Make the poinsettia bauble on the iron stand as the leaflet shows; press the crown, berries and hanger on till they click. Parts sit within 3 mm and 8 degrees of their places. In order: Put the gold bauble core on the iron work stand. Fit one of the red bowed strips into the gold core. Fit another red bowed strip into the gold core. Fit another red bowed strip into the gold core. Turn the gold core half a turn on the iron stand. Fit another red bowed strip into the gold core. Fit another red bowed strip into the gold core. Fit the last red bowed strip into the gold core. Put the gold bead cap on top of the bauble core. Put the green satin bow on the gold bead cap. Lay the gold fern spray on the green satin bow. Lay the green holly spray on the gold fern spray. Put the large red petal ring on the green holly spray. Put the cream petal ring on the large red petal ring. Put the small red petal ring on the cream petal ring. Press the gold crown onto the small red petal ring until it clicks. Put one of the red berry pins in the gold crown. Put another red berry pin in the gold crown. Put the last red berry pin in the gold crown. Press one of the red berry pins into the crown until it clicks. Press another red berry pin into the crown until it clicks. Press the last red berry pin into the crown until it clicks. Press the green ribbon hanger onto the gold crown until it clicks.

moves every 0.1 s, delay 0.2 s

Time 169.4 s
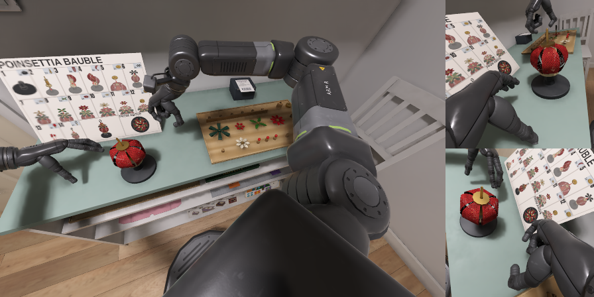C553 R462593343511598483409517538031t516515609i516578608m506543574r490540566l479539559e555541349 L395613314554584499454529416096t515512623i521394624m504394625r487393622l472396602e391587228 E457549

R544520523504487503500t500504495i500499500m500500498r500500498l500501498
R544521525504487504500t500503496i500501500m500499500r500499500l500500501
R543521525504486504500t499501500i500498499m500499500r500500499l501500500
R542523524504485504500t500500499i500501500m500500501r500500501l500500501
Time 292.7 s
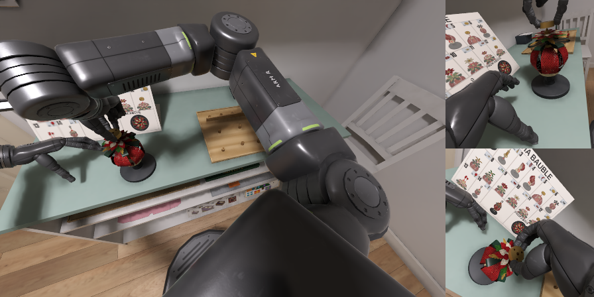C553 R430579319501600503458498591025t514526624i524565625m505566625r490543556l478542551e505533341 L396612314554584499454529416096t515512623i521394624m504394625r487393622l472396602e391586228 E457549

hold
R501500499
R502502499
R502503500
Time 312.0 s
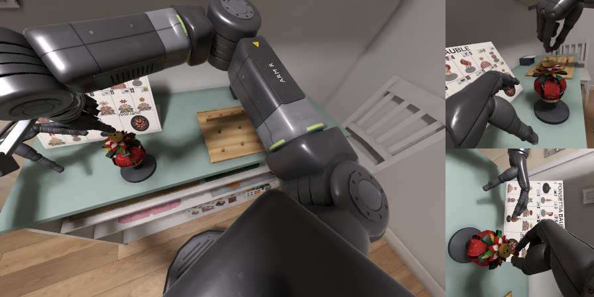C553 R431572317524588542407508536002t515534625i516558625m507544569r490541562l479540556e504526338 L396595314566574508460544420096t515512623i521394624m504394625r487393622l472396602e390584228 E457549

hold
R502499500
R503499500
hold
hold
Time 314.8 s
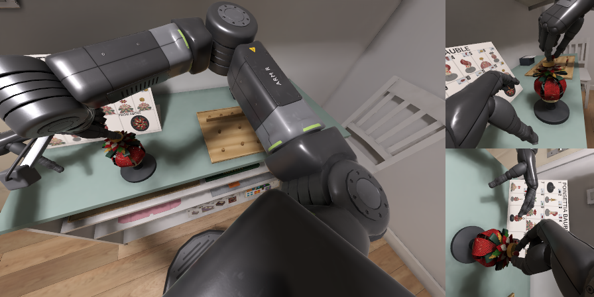C553 R432578317524587543407508535002t515534625i516558625m507544569r490541562l479540556e504529339 L396595314566574508460545420096t515512623i521394624m504394625r487393622l472396602e390584228 E457549

Rt500501500i500499500
Rt500499500i500501500
Rt500499500i500501500
Rt500498500i500502500
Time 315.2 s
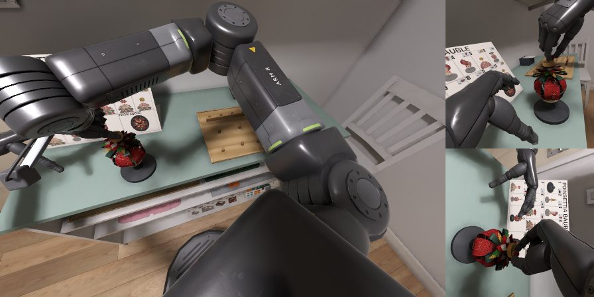C553 R432578317524587543407508535002t515534625i516558626m507544569r490541562l479540556e504529339 L396595314566574508460545420096t515512623i521394624m504394625r487393622l472396602e390584228 E457549

Rt500497500i500503500
Rt500495500i499506500m500500501r500500501l500500501
Ri499506500m500500502r500500502l500500502
Rm500499503
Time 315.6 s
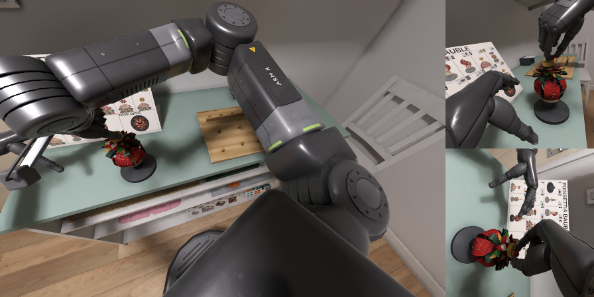C553 R432578317524587543407508535007t515531625i516561626m507544569r490541562l479540556e504529339 L396595314566574508460545420096t515512623i521394624m504394625r487393622l472396602e390584228 E457549

Rm500499503r500500502
Rm499500502r500500502l500500501
Rm499500502
R502498500
R502495500m500500501l501499501
R503490500
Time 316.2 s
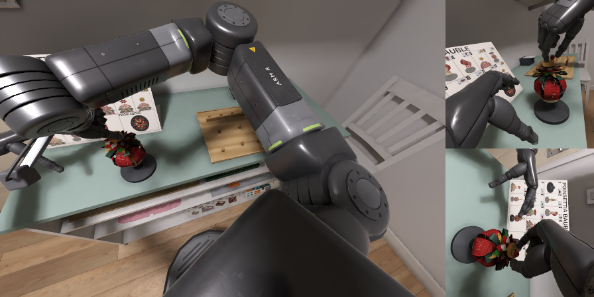C553 R432578317524587543407508535012t515528625i515566626m506543573r490541565l478540559e504529339 L396595314566574508460545420096t515512623i521394624m504394625r487393622l472396602e390584228 E457549

R505485504500498500500
R510483510500496500500
R522488519500491501500e537497515
R536494528500487501500
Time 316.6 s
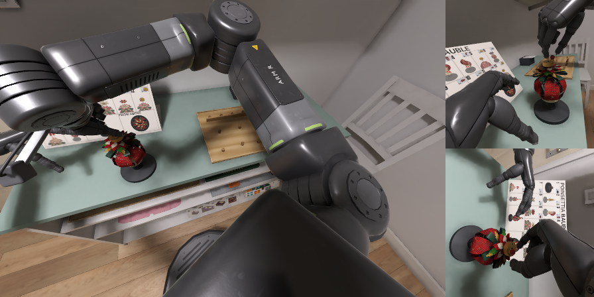C553 R433575318523587543406508534012t515528625i515567626m506543574r490541566l479539559e505528339 L396595314566574508460545420096t515512623i521394624m504394625r487393622l472396602e391584228 E457549

R547501529500485501500
R552506526500485501500
R553509522500486501500
R553511520499487501500
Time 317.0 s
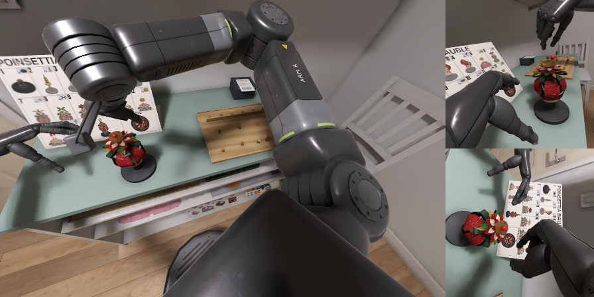C553 R445573327515587547402507519012t515528625i515567626m506543574r490541566l479539559e526529347 L396595315566574508460545420096t515512623i521394624m504394625r487393622l472396602e390584228 E457549

R553513518499487501500
R554514516500487500500
R554514515500488500500
R553514514499488500500
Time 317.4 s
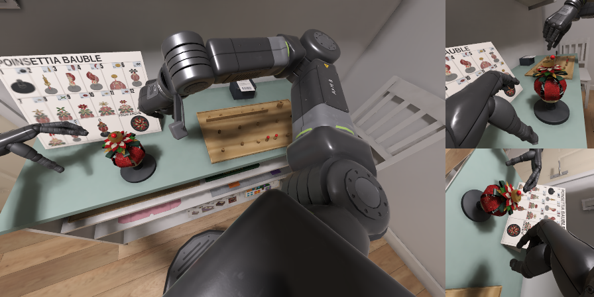C553 R466577336504587548400505499012t515528625i515567626m506543574r490541566l479539559e558540348 L396595314566574508460544420096t515512623i521394624m504394625r487393622l472396602e390584228 E457549

R553515514499488501500
R553516513500488501500
R554516512500488500500e556517447
R554516512500488500500e546517446
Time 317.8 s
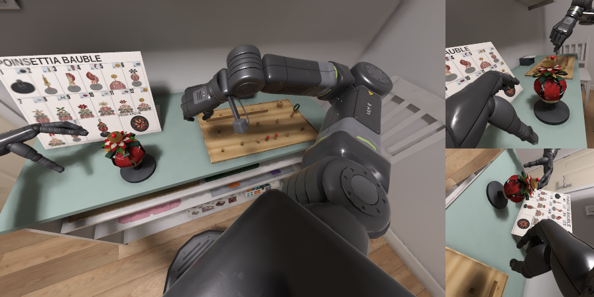C553 R488584342494588548402504481012t515528625i515567626m506543574r490541566l479539559e590549334 L396595315566574508460544420096t515512623i521394624m504394625r487393622l472396602e390584228 E457549

R552517512499487500500e537516448
R552517512500487501500e528513451
R553518511500487500500e521512457
R553518510500487500500e515512463
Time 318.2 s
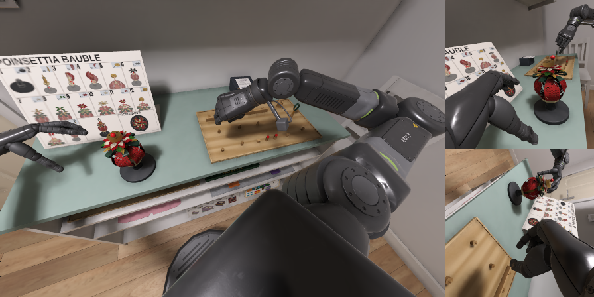C553 R509591348485588545407503464012t515528625i515567626m506543574r490541566l479539559e610556311 L396595315566574508460544420096t515512623i521394624m504394625r487393622l472396602e390584228 E457549

R552518510499486500500e510510472
R552519511499486500500e506509480
R551519511500486499500e503507488
R550520511500485499500
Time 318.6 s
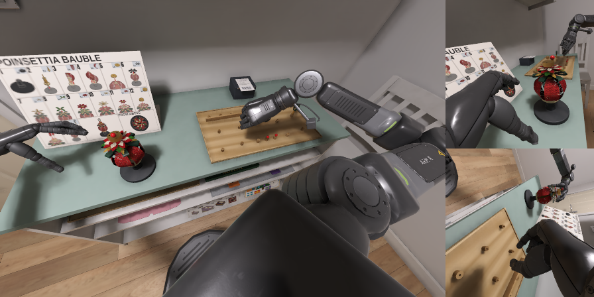C553 R531599352476588541415501448012t515528625i515567626m506543574r490541566l479539559e617561295 L396595315566574508460544420096t515512623i521394624m504394625r487393622l472396602e390584228 E457549

R544518511499485499500
R536517509499487499500
R521515506500491499500
R508512502
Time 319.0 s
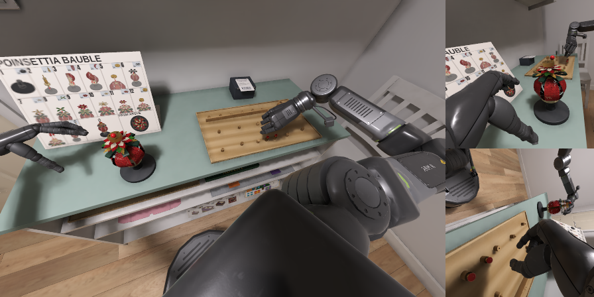C553 R549606356468588536425500433012t515528625i515567626m506543574r490541566l479539559e618563292 L395595315566574508459544420096t515512623i521394624m504394625r487393622l472396602e390584228 E457549

R501507500
hold
hold
hold
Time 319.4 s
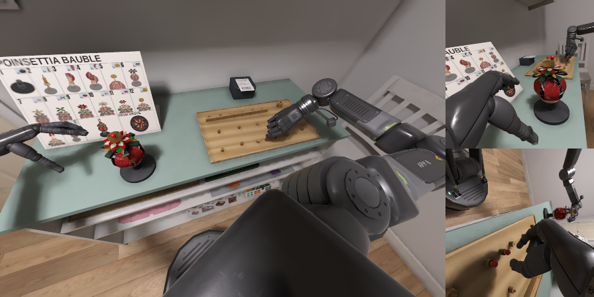C553 R557613358465588532433500426012t515528625i515567626m506543574r490541566l479539559e617563293 L395595315566574508459544420096t515512623i521394624m504394625r487393622l472396602e390584228 E457549

hold
hold
R498498499
R497498499
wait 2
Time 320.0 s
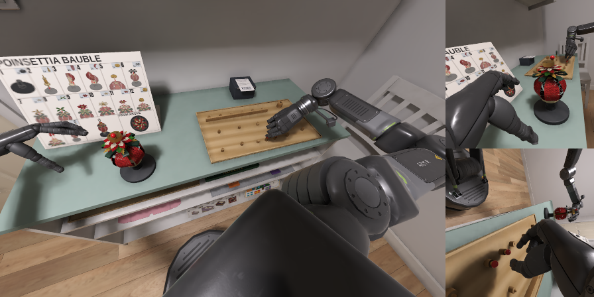C553 R556613358465588532433500426012t515528625i515567626m506543574r490541566l479539559e617563294 L395595315566574508459544420096t515512623i521394624m504394625r487393622l472396602e390584228 E457549

R500499499
hold
R500503499
R500506499
R500509499
R499510499
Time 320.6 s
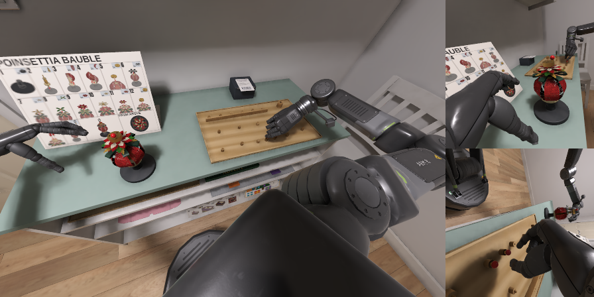C553 R556614358465588532433500426012t515528625i515567626m506543574r490541566l479539559e617563294 L395595315566574508459544420096t515512623i521394624m504394625r487393622l472396602e390584228 E457549

R499509499
R500506499
R500503499500501500500
hold
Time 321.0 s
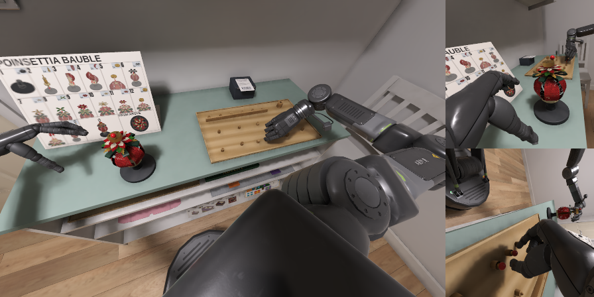C553 R556618358465588532433500426012t515528625i515567626m506543574r490541566l479539559e617563294 L395595315566574508459544420096t515512623i521394624m504394625r487393622l472396602e390584228 E457549

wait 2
Rt500506500i500494500
hold
Rt500506500i501493500
Rt500506500i501493500
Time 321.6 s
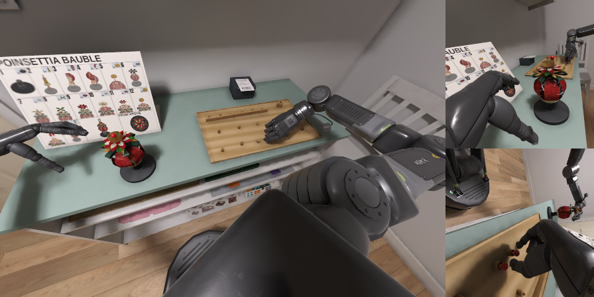C553 R556619358465588532432500427011t515529625i515566626m506543574r490541566l479539559e617563294 L395595315566574508459544420096t515512623i521394624m504394625r487393622l472396602e390584228 E457549

Rt500506500i501494500
Rt500503499i500497499
Rt501504498i501495498m500500498r500500499l500500499
Rm500500497r500500498l500500498
